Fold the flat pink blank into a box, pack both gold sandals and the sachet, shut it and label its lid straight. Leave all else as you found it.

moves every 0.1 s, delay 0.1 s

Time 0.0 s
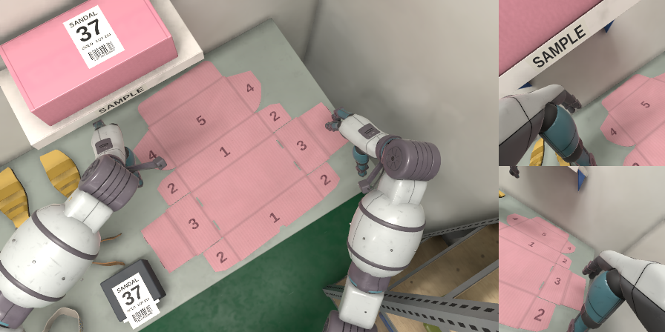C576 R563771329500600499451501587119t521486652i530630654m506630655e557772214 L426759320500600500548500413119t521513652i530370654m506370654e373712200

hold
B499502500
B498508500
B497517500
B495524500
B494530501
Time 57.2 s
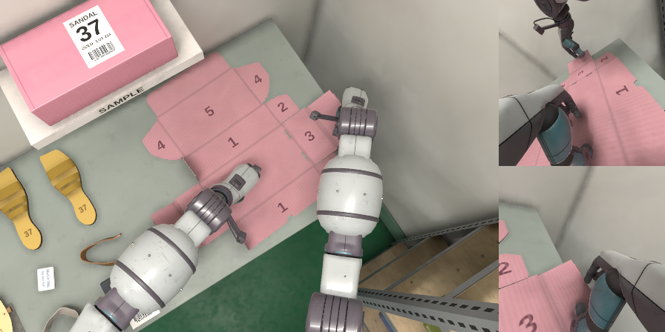C576 R569804360498600493540507592028t524526633i524593636m508554593e546749226 L494807311491599510439503421040t521482647i521399650m509445593e415723200

Ri501493498
Lt497497500
R498505501500499500500i501493498
R494500499502499497500
R491496496503499495500i501493499
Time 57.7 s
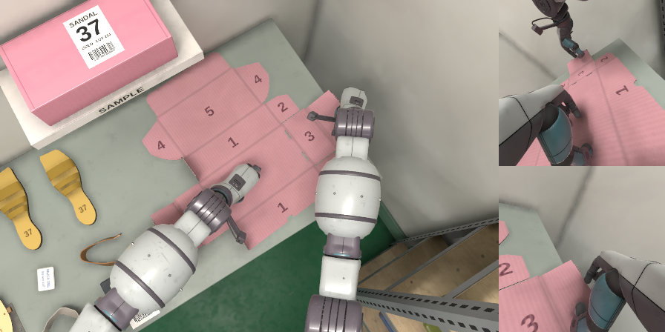C576 R568803360499600494540506592027t524526633i524592635m508554593e546750225 L494807311491599510439503421039t522482647i522399650m509445593e415723200

R488495494503499494500
R486495493503500495500i501493499 Lt497498500
R484496492500500498500i501492499
R485498491497499501500
R489502495497499502500
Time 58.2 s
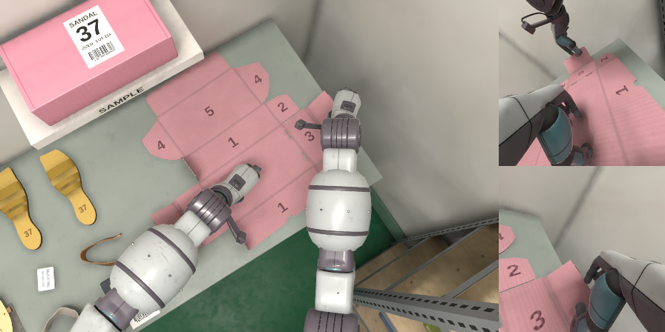C576 R563797356506600501540497592027t524526633i525591634m508554593e545756218 L494807310491599510439503421039t521482647i521399650m509445593e415723200

Lt497499500
Ri500499500
hold
R502504504499500501500i500501500 Lt497499500
R511501511496500504500i500502500m500500501 Li501501500
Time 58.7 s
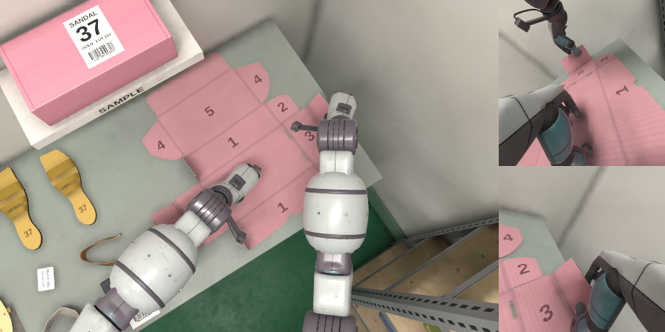C576 R560796354505600499540499592024t524526633i525586634m508554593e545757217 L494807311491599510439503421039t521482647i522399650m509445593e415723200

R520497519494499506500i500502500
R522487522495500506500i500502500 Lt497500500
R514482520497500504500i499502500
R491487520
R467497522
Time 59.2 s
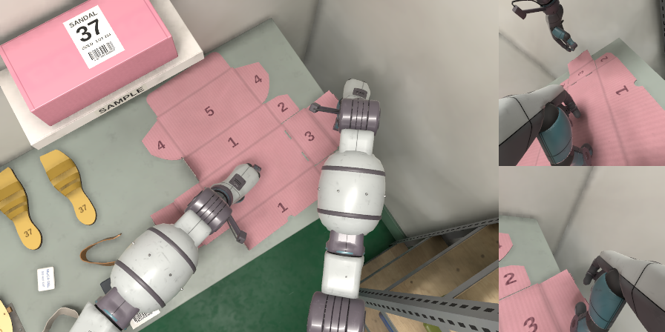C576 R567790361497600492539509592026t524526633i525589635m508554593e547747228 L495807311491599510439502421040t521483647i521399649m509445593e415723200

R452508522
R451514521 Lt498499500
R455526516 Li502500501
R462535512i500501500
R472542507
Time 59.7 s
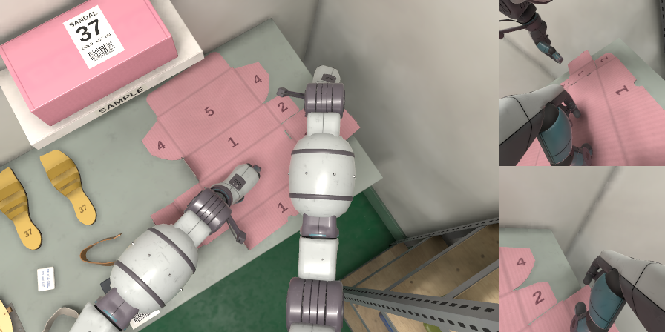C576 R546792369497600492539509592026t524526633i525590635m508554593e534743236 L494807311491599510439503421040t521482647i521399649m509445593e415723200

R482542505 Lt497498501
R491536503
R498527503
R501522503 Lt497498500
R501520502
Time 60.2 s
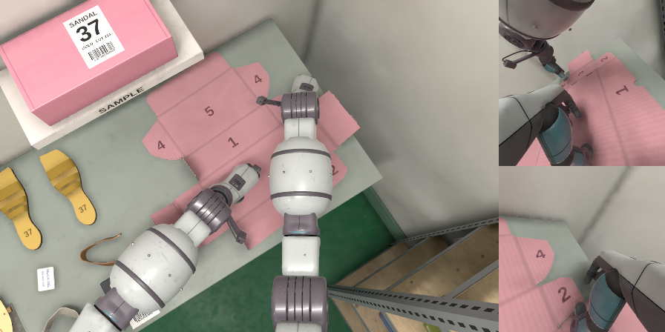C576 R537809370497600492539509592027t524526633i525591635m508554593e527743237 L494807311491599510439503421040t522482647i522399650m509445593e415723200

R501514502
Ri500500501
R501509502
Ri499501502
R500509501
R495508497
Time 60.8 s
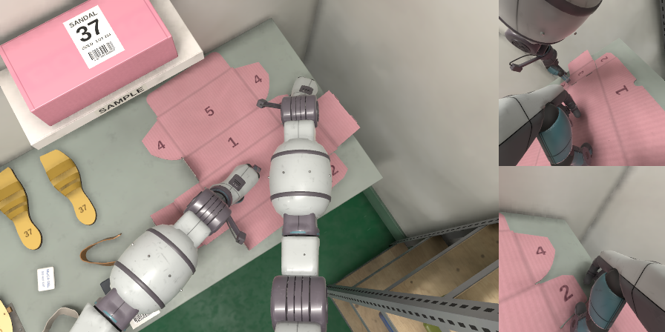C576 R537812371497600493539508592026t524526633i525590634m508554593e527743237 L494807310491599510439503421039t521481647i522398650m509445593e415723199

R491507494i499501503
R490507494
R492508496
Lt498499500
R498509500i500500501 Li501501500
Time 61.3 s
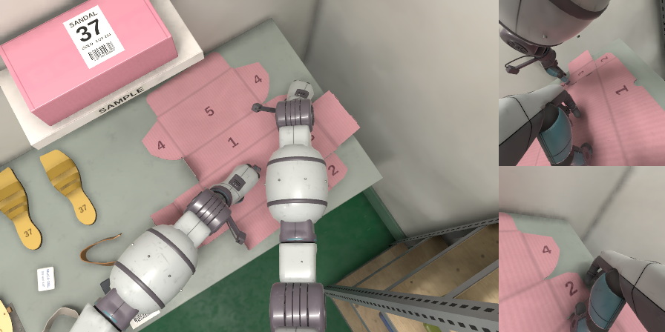C576 R534811368497600494539507592027t524526633i524591636m508554593e527747233 L494807310491599510439503421039t521481647i522398650m509445593e415723200

R498509501
Ri500499500 Lt498500501
Ri500498500
Li502502501
Ri500497500
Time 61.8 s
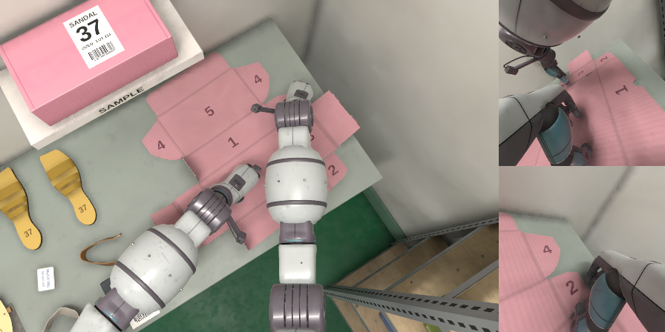C576 R534811367497600493539507592027t524526633i524593636m508554593e527748233 L494807310491599510439502421039t521482647i521398649m509445593e415723200

R498506501
R498503501499500500500i500496500
R498501501
R497498501500499499500i501495499
R497496501501499498500i501495498
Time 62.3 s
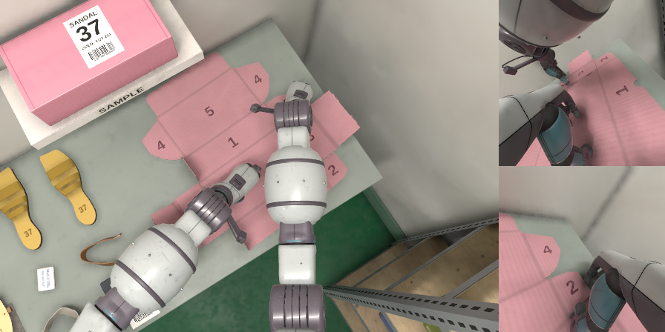C576 R533811367497600493540507591028t524526633i524593637m508554593e527748232 L495807311491599510439502421040t521483647i521399650m509445593e415723200

R496497500501500498500i501494498 Lt498498500
R495497499500500498500
R495497499500499498500i501493498
R494497498501499498500 Li501500501
R494498498501499498500i501492497
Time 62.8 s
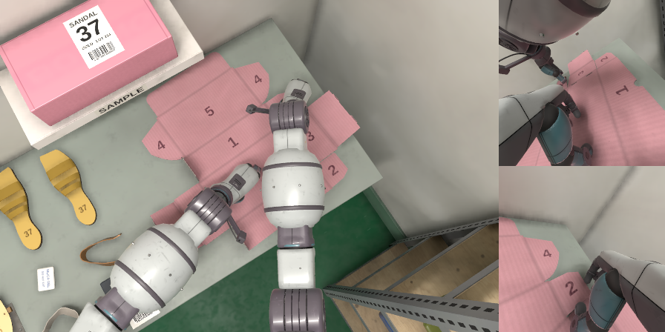C576 R532806367501600496540503592028t524526633i524593636m508554593e527750230 L494807311491599510439502421040t522482647i522399650m509445593e415723200

R495502498
R496505500i501491497
hold
R497508501499500500500
Ri501491498
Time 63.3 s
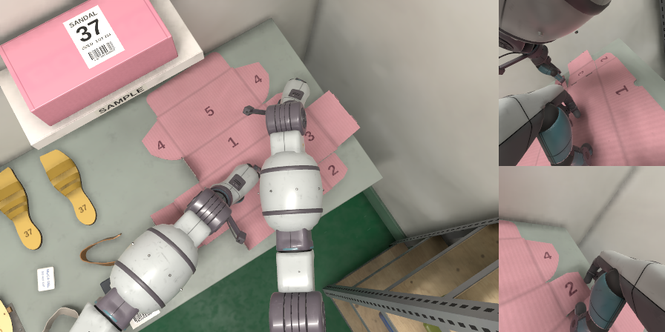C576 R532804366503600498540501592027t524526633i524592635m508554593e527752229 L494807311491599510439503421039t521482647i521399650m509445593e415723200

R497508500
R497507500
R495504498499499499500
R492501496500499498500i501490498
R490500495500499498500 Li502500501
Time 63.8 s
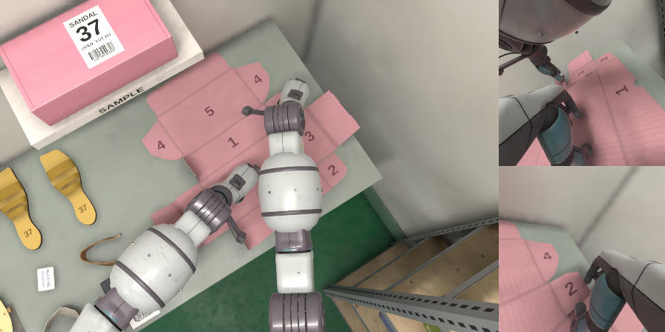C576 R531803366504600499540499592027t524526633i525592635m508554593e527752228 L494807311491599510439503421039t521482647i521399650m509445593e415723200

R489500494
R489500493
R487501492497499502500i501491499
R484502490495499505500
R481503487493500507500i501493500
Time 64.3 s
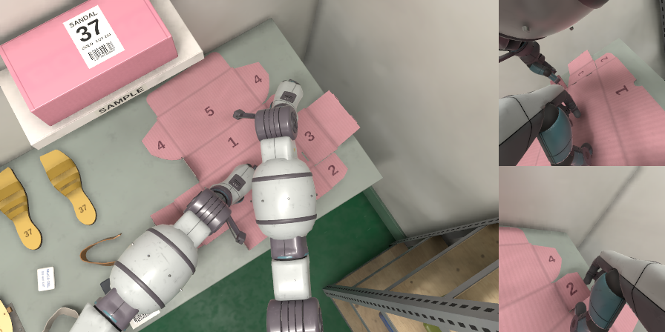C576 R526797362504600500540499592025t524526633i525588633m508554593e526755225 L494807310491599510439503421039t522482647i522399650m509445593e415723200

R479507486490500510500i500497501
R479506488489500513500i500501501 Li502500500
R481512489488499515500i499503501
R484520490487499516500i499504501 Lt497500500i501500500
R488523494489500514500i499504501 Lt497500501
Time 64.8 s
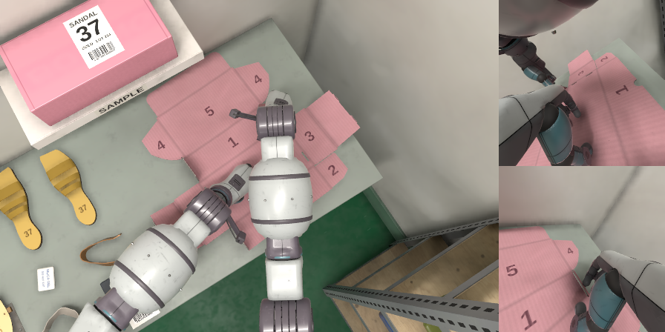C576 R515799354486598485538519591023t524526633i526584634m508554593e521756225 L494807311491599510439503421039t522482647i522398650m509445593e415723200

R491524497491500511500i499504501
R495522499493500508500i500504501
R498518500494500506500
R500512501497500504500i500503500
R500508502
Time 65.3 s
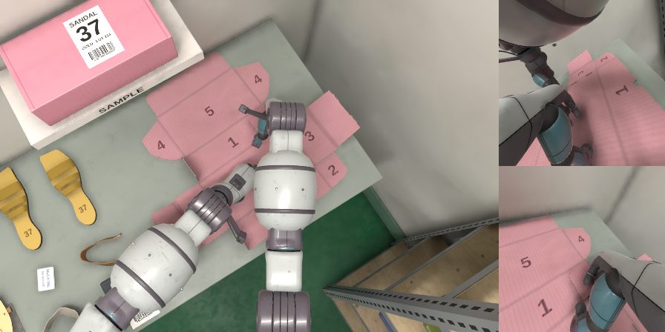C576 R510807350468590471532540586026t524526633i525589635m508554593e519753229 L495807311491599510439502421040t521482647i522399649m509445593e415723200

Li501500501
Ri499503501
R501505503499500499500
R504495504502500495500
R508484508506500490500
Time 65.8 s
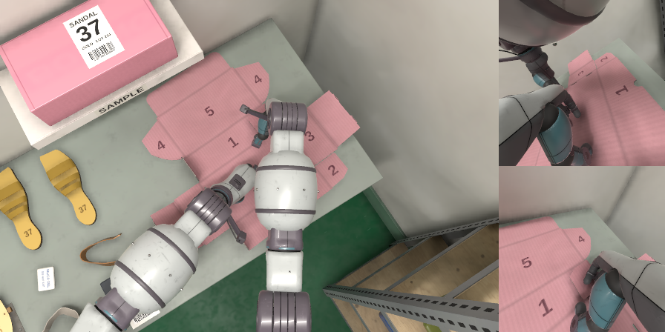C576 R510807350468590471532539586027t524526633i525591635m508554593e519753229 L495807311491599510439502421039t521482647i522399650m509445593e416723200

R515482514508500488500
R521485518508500489500
R523483519506500491500i500499500
R523477517504500493500i500498500
R528478511504500494500
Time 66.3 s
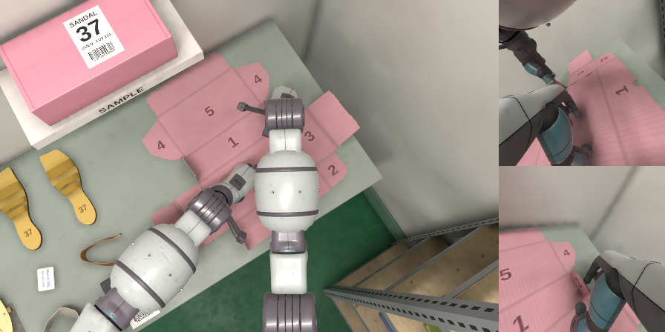C576 R520795357485598484537520590027t524526633i524592635m508554593e523753228 L495807311491599510439502421040t521482647i522399650m509445593e415723200

R535486503504500494500
R544497493504500494500
R548505486503500495500
R548513477502500496500 Li500500501
R545515471501500498500 Lt498500501
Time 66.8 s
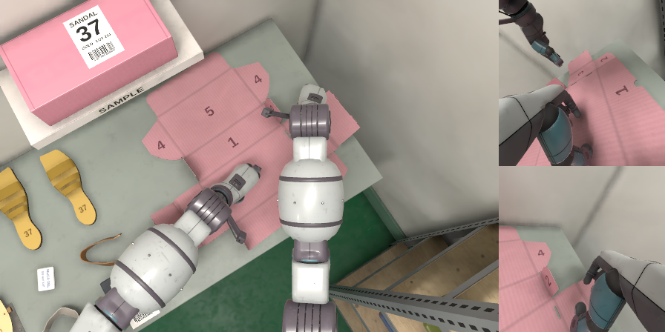C576 R538789355495599491539511592026t524526633i525591635m508554593e534755224 L495807311491599510439502421039t521482647i522399650m509445593e415723200

R542517467
R541517466
R539522466 Li501499500
R535527468
R528532473 Lt497501501
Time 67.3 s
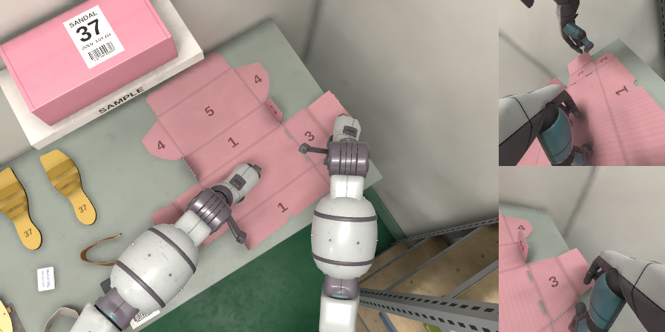C576 R562797335496600493539508592026t524526633i525591635m508554593e548764205 L495807310491599510439502421039t521482647i521399650m509445593e415723200

R521535479
R512531489
R505525497
R501521502
R500520503 Lt496502501
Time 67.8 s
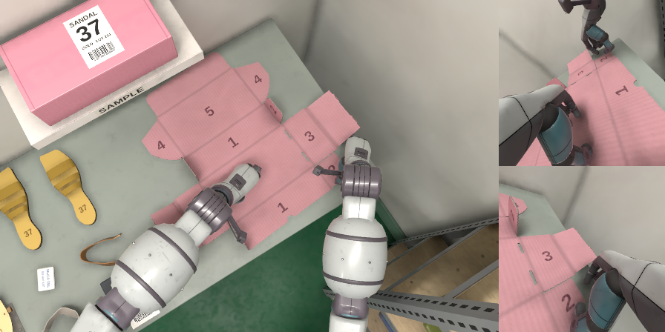C576 R570810327496600492539508592026t524526633i525591635m508554593e552769194 L495807310491599509439502421039t521482648i521399650m509445593e416723200

R500514503
hold
Lt497503501
Ri499502502
R498510501i499503502 Lt497504501
R494508498
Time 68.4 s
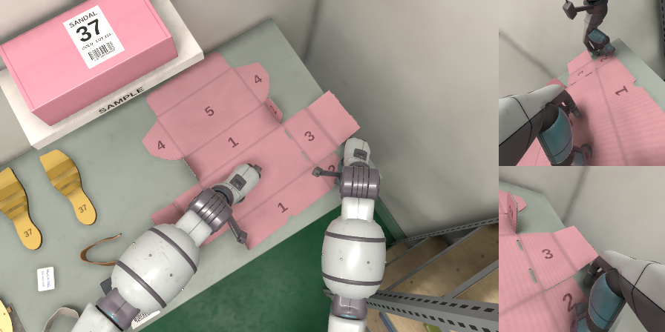C576 R570812327497600494539507592026t524526633i525589634m508554593e552769194 L495807310491599509439502421040t520482648i521399650m509445593e416723200

R490507495i499503503 Lt498504501
R489507495
R491507496 Lt499503501i502500501
R494508499
Ri500500502
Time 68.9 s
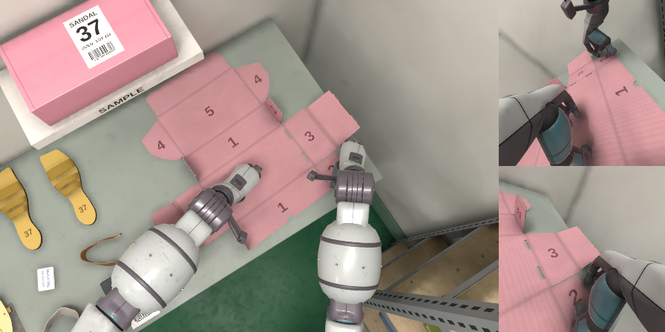C576 R566811325497600494539507592027t524526633i524592635m508554593e550771191 L495807311491599510439502421040t520483647i522399650m509445593e416723200

Ri500499502 Lt499502501
Li501500500
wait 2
R498506501498500500500i500499501
R498503501 Lt499502501i500501501
R498501501499500499500
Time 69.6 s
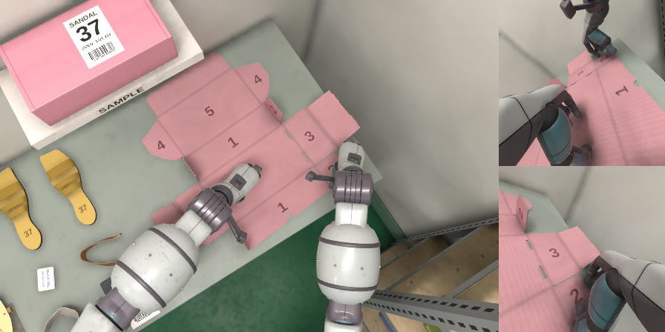C576 R566811324497600493539507592027t524526633i524591636m508554593e550771191 L495807311491599510439502421040t520483647i522398649m509445593e416723200

R498499501500500498500 Lt499501501
R497496501501500498500i500498499
R497495501i501497498
R496495500501499498500i501496498
R495496500501499498500i501495498
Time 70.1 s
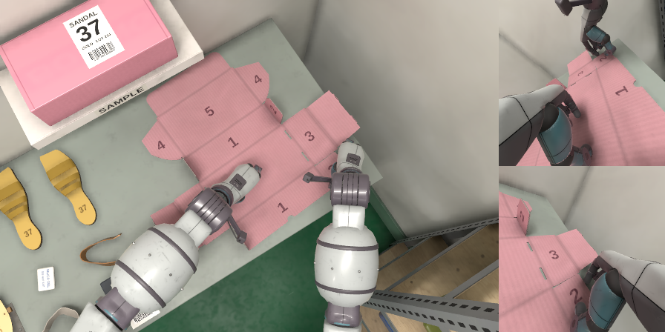C576 R565808324499600495540505592028t524526633i524593637m508554593e550772190 L495807311491599510439502421040t520483647i522399650m509445593e415723200

R494496499501500498500i501495498 Lt499500501
R494496499501500498500i501493497
R495500499
Ri501492497 Lt498500500
Ri501491497
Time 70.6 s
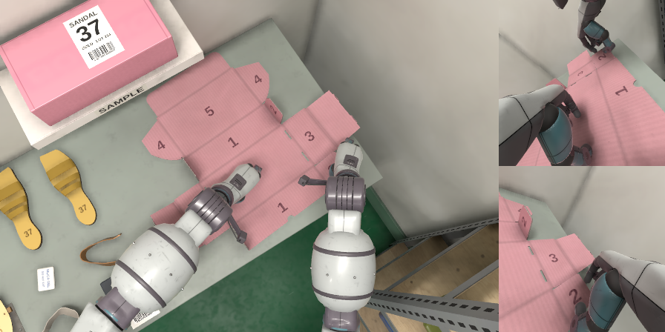C576 R564804323503600498540500592028t524526633i524594636m508554593e550773188 L495807311491599510439502421040t520482648i522399650m509445593e416723200

Ri502490497
R497505501 Lt499501500
R494502499500499499500i502489498 Lt499500501
R492499497500499498500
R490498496500499498500i502489498 Li500499500
R489498495i502488497
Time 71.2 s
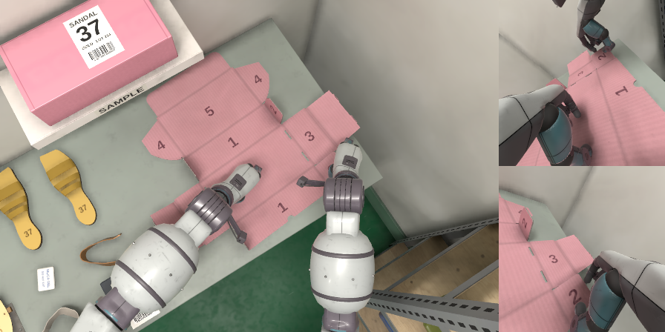C576 R563803322504600499540499592028t524526633i524594635m508554593e550773187 L495807311491599510439502421040t520483647i521399650m509445593e416723200

R487499494i502487497
R486500492497499502500 Lt498501501
R482501489494499504500
R480504487492499507500i501490500 Li501501501
R478510485490499510500 Lt498502501
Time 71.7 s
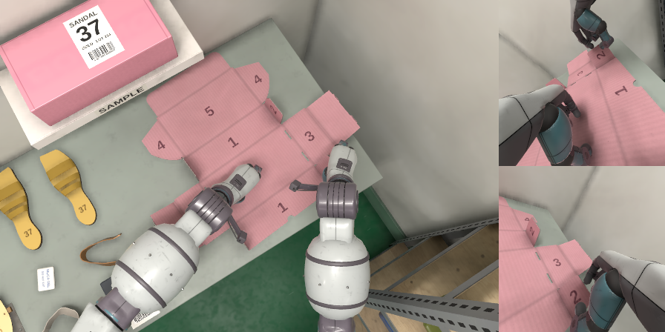C576 R557796319503600499540499592025t524526633i526588631m508554593e548774185 L495807310491599509439502421040t520482647i521398649m509445593e416723200

R478515485488499513500i499499505
R480521486486499516500i498505506 Li501502500
R483522491486500517500i498507505 Lt498503501
R487521495488500515500i499507503
R491521497491500511500i499507502
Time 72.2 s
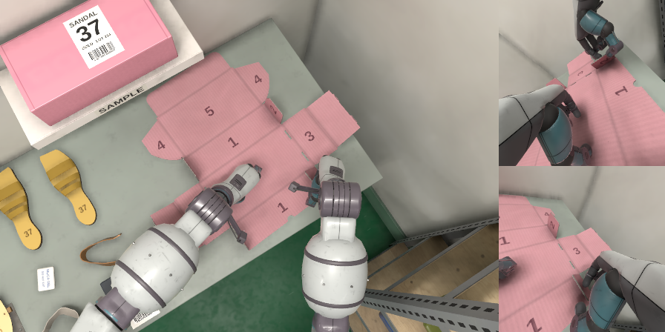C576 R547800310483597483537522590022t524526633i526582635m508554593e543775187 L495807310491599509439502421040t520482648i521398650m509445593e416723200

R495519498493500508500i499506500 Lt499502501
R497517499494500506500i499505499
R498512502
R499508502i500503500
hold
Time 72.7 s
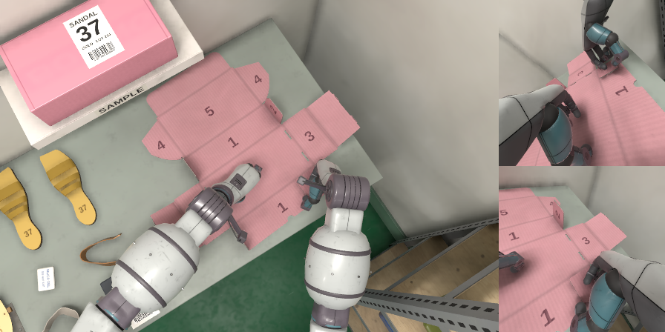C576 R543807307467590471532540586026t524526633i525589635m508554593e541774190 L495807311491599509439502421040t520483648i522399649m509445593e416723200

Li500502501
R500505503i499503502
R502495504502500496500
R506485507505500492500i499503502
R513482513507500489500
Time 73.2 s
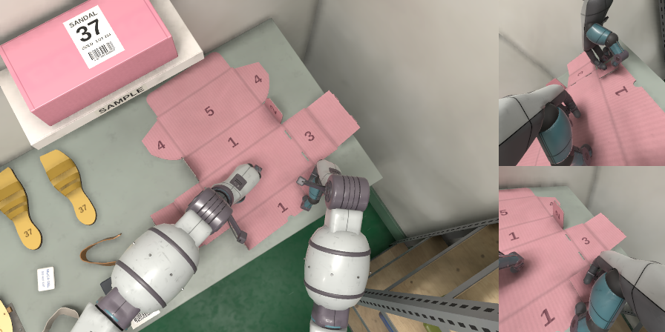C576 R543806307469591472533538587027t524526633i524592636m508554593e541775189 L495807311491599510439502421040t520483648i521399650m509445593e416723200

R520485517507499489500i500501500
R522484518506500491500i500499499 Li501501500
R520479517505500493500i500498499 L495521502
R517476513505502496500 L494518502
R512478507506505499500 L495514502
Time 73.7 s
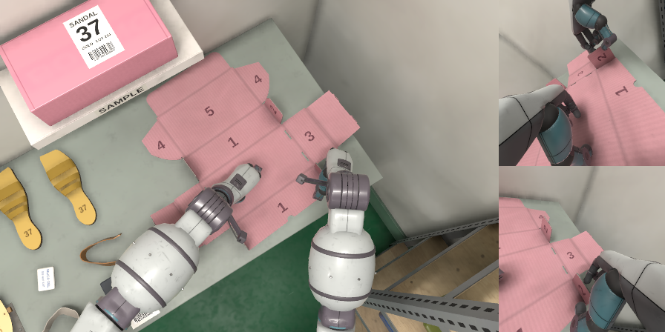C576 R551796313484597483537522590027t524526633i524593636m508554593e547772191 L495807311491599510439502421040t520483648i521399650m509445593e416723200

R507484499509510503500i500499500 L495510502t498502501
R502489493513514506500 L494508501
R500493487514517507500 L491507498502501499500
R499494486514517508500 L488507495502502499500e482503497
R498495486514517508500 L486507493501503499500i499499500
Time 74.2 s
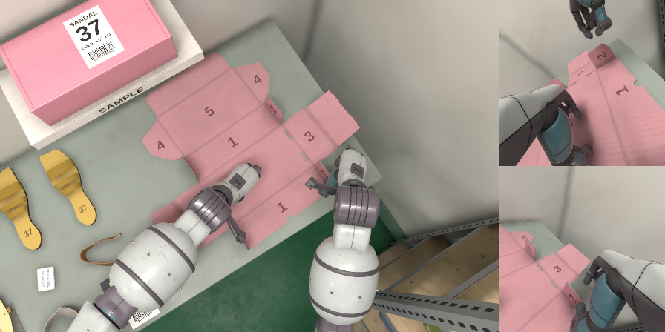C576 R555785314478597506554507584027t524526633i525591635m508554593e541777184 L494806310491599510438502421039t521482648i522400650m509445593e413723200

R498496486514517507500e478513466 L488508493501503499500t497504501
R498496486514517507500e494510462 L492511495t499505501
R499497486513516507500e503507463 L496515497500501500500t499505500
R500500491508510505500e502504476 L498519498t499506500
Re501501491 L497521499t500507501
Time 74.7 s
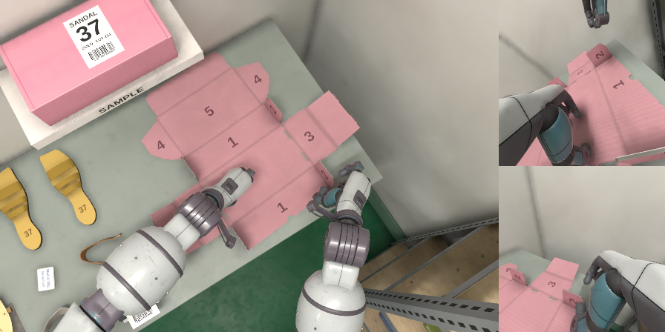C576 R554781309472589535575497567027t524526633i525591635m508554593e533783166 L490806308492599512436504423037t519480648i521399650m509445593e407723199

Lt499507502
Lt500507502
Li500499500
hold
hold
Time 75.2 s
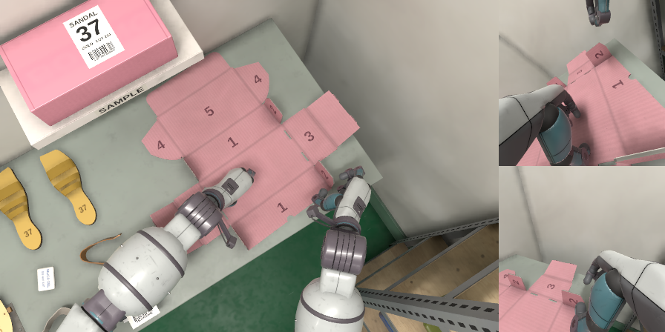C576 R554781307471587541578497562027t524526633i525591635m508554593e533783164 L490807308492599511436503423037t517480647i521399649m509445593e408723199

hold
R500500503 L496520500
R499499503 Lt501508502
Li501500501
R500501503 Lt502508502
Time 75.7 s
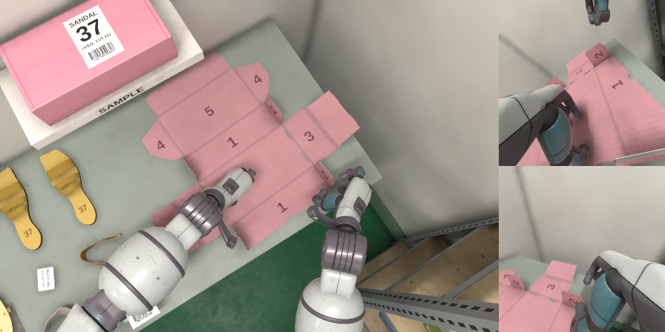C576 R554780307471587541578496562027t524526633i525591635m508554593e533783164 L491807308491599511436503423038t517480646i521398649m509445593e408723199

hold
Lt504507501
Li501500501
Rt500498504i499503505 Lt505507502
Rt500489514i497515515
Rt500475519i497529517 Lt506506502
Rt502466513i499532510
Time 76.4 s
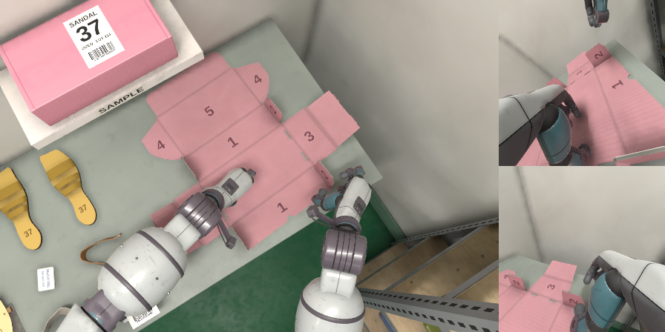C576 R554780307471587541578497562033t524522639i523597643m508554593e533783164 L490807308492599512435504424039t517481646i522399649m509445593e408723199

Rt499473504i500518503 Lt506506502
Rt497486499i500508499 Lt507505502i500500502
Rt497495499i500502499
Lt508505501
Li500500501
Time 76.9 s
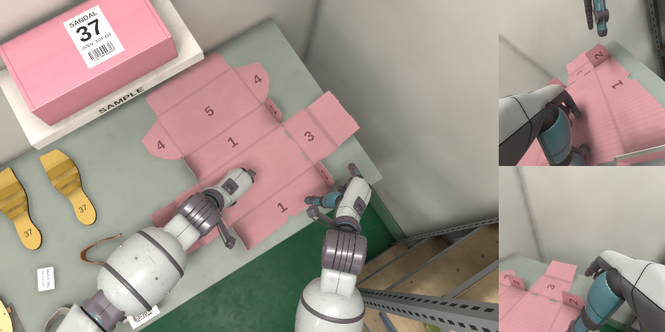C576 R554780307471587541578497562084t522487652i521629653m508554593e533783164 L490807308492599512435504424038t518481646i522399650m509445593e407724199

hold
Rt510512502i509494502m499491498 Lt508504502
Rt508523503i509480505
Rt506530503i507480504m500493497 Lt509503502i500499500
Rt502529500i502480502
